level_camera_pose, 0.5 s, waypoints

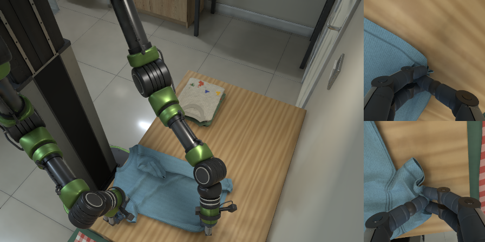R -215 989 337, 1 100 2, -55 2 -84, 0, tips 0 -4 140, 12 7 144, -12 7 144. L 75 996 302, -2 100 -6, 4 -6 -100, 0, tips 0 -2 139, 12 -4 145, -12 -2 143. Base. Camera 1805, 0 81 59, 100 1 0
R446747334501600502445502416000t500500500i500500500m500500500 L519749326498600494504494400000t500500500i500500500m500500500 B500500500

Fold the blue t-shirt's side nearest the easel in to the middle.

Rt500519489i500482491m500482491 L519749325499600497505497400036t500529506i500478502m500476503
